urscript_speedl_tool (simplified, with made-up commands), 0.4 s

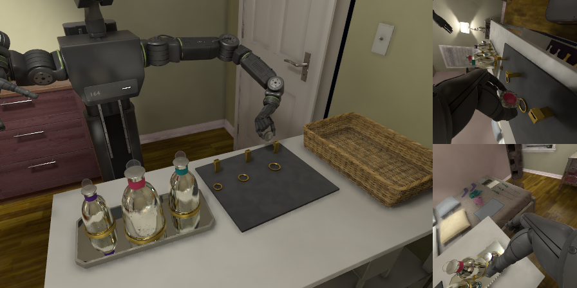R -473 296 606, 77 61 -20, -50 37 -79, 81, tips 13 -10 103, 18 89 104, 3 90 105, -11 90 102, -24 88 86. L 200 575 947, 29 77 -56, 89 -1 45, 24, tips 13 -13 104, 13 -61 105, 5 -37 53, -9 -35 47, -18 -35 43. Base. Camera 673, 0 55 84, 100 0 0

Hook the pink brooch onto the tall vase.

right: speedl(in_tool([0.000, 0.001, 0.000, 0.00, 0.00, 0.00]), a=5)
right: rq_move(0)
right: set_thumb([0.000, 0.000, 0.000])
right: set_index([0.000, 0.000, 0.000])
right: set_middle([0.000, 0.000, 0.000])
right: set_ring([0.000, 0.000, 0.000])
right: set_little([0.000, 0.000, 0.000])
left: speedl(in_tool([-0.052, -0.228, -0.023, 0.05, 0.02, 0.04]), a=5)
left: rq_move(226)
left: set_thumb([0.000, 0.000, 0.000])
left: set_index([0.000, 0.000, 0.000])
left: set_middle([0.000, 0.000, 0.000])
left: set_ring([0.000, 0.000, 0.000])
left: set_little([0.000, 0.000, 0.000])
set_base([0.000, 0.000, 0.000])
